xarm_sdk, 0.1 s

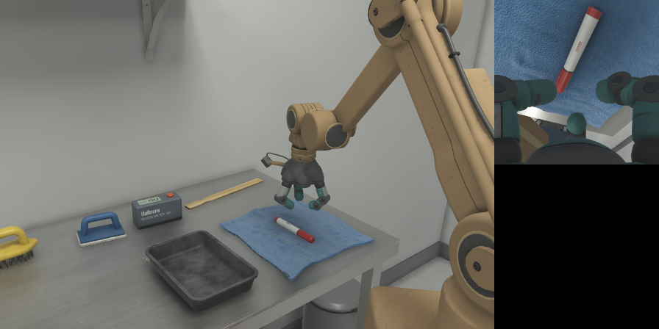R 289 -519 87, -1 0 -100, -78 -62 0, 44, tips 0 -32 109, 28 16 109, -28 16 109. Camera 296 486 568, 12 -93 -36, -99 -13 1
arm.set_servo_cartesian([288.9, -519.3, 86.7, 179.7, 0.2, -51.5])
arm.set_gripper_position(281)
arm.move_thumb(0.0, -32.4, 109.4)
arm.move_index(28.0, 16.2, 109.5)
arm.move_middle(-28.0, 16.1, 109.5)

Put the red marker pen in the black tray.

arm.set_servo_cartesian([293.2, -520.0, 72.3, 179.9, 0.0, -46.1])
arm.set_gripper_position(282)
arm.move_thumb(0.0, -32.1, 109.5)
arm.move_index(28.2, 15.9, 109.9)
arm.move_middle(-28.2, 15.9, 109.9)
